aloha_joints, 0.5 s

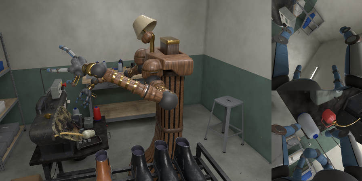R joints 80 67 -96 106 74 -43 -12, 753 -364 923, 61 42 -67, 55 39 74, 39, tips 0 -85 179, 52 0 179, 0 -26 113, -52 0 179. L joints 95 93 -62 107 -30 36 50, 660 439 1524, 75 -66 0, 66 75 -4, 195, tips 0 110 179, 110 0 179, 0 -110 179, -110 0 179. Torso joints 324. Base. Camera 377 1746 1823, -10 -93 -36, -99 12 -4
[1.656, 1.621, -1.090, 1.874, -0.518, 0.620, 0.865, 1.00, 0.000, 0.110, 0.179, 0.110, 0.000, 0.179, 0.000, -0.110, 0.179, -0.110, 0.000, 0.179, 1.393, 1.169, -1.673, 1.848, 1.296, -0.759, -0.201, 0.20, 0.000, -0.085, 0.179, 0.052, 0.000, 0.179, 0.000, -0.026, 0.113, -0.052, 0.000, 0.179, 0.324, 0.000, 0.000, 0.000]

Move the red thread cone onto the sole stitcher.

[1.654, 1.622, -1.091, 1.873, -0.518, 0.619, 0.865, 1.00, 0.000, 0.110, 0.179, 0.110, 0.000, 0.179, 0.000, -0.110, 0.179, -0.110, 0.000, 0.179, 1.484, 1.170, -1.644, 1.815, 1.734, -0.951, -0.816, 0.20, 0.000, -0.085, 0.178, 0.052, 0.000, 0.179, 0.000, -0.026, 0.113, -0.052, 0.000, 0.179, 0.325, 0.000, 0.000, 0.000]
